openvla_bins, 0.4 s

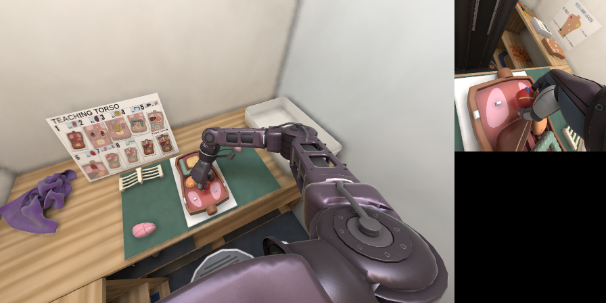R -87 127 628, 0 61 79, -52 67 -52, 22, tips 13 15 105, 13 62 106, 6 37 56, -8 35 50, -18 34 45. Base. Camera 676, 0 -61 -79

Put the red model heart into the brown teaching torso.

120 139 133 128 90 80 22 129 128 128 128 128 128 128 128 128 128 128 128 128 128 128 128 128 128
